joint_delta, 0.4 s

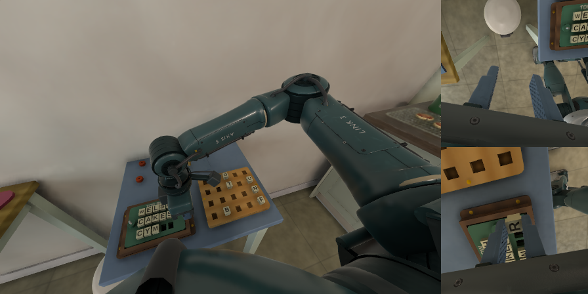R joints 97 13 -102 113 -87 78 9, 325 10 97, -1 -1 -100, -100 0 1, 21. L joints 116 76 -88 119 -71 111 -152, 342 335 283, 0 1 -100, -32 -95 -1, 44. Torso joints 381. Base. Camera 110 -24 498, 72 -22 -65, -29 -96 0

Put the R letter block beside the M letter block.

R467362501364493497501494 L500499500500501500501500 B500500500
